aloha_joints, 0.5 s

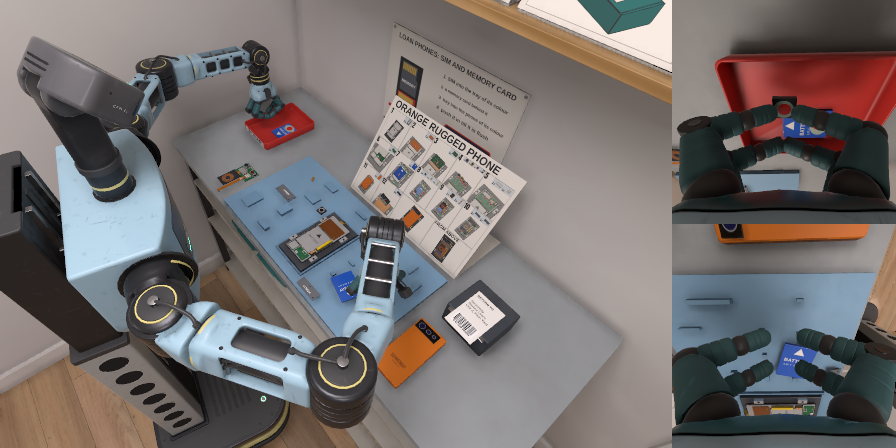R joints 95 53 -103 106 -89 80 41, 465 -215 73, 0 0 -100, -98 -20 0, 21, tips 19 -19 109, 19 19 109, -19 19 109, -19 -19 109. L joints 71 71 -76 62 -88 84 -1, 478 543 50, 1 -10 -99, 99 15 0, 11, tips 19 14 109, 19 -13 109, -19 -6 108, -19 6 108. Torso joints 647. Base. Camera 175 -588 900, 28 56 -78, 90 -44 1
[1.239, 1.245, -1.321, 1.090, -1.530, 1.468, -0.023, 0.10, 0.019, 0.014, 0.109, 0.019, -0.013, 0.109, -0.019, -0.006, 0.108, -0.019, 0.006, 0.108, 1.655, 0.919, -1.796, 1.844, -1.562, 1.403, 0.712, 0.19, 0.019, -0.019, 0.109, 0.019, 0.019, 0.109, -0.019, 0.019, 0.109, -0.019, -0.019, 0.109, 0.647, 0.000, 0.000, 0.000]

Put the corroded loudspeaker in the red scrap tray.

[1.220, 1.214, -1.333, 1.024, -1.534, 1.431, -0.024, 0.00, 0.019, 0.010, 0.107, 0.019, -0.007, 0.104, -0.019, -0.004, 0.105, -0.019, 0.003, 0.105, 1.655, 0.918, -1.796, 1.843, -1.562, 1.404, 0.712, 0.20, 0.019, -0.019, 0.109, 0.019, 0.019, 0.109, -0.019, 0.019, 0.109, -0.019, -0.019, 0.109, 0.647, 0.000, 0.000, 0.000]
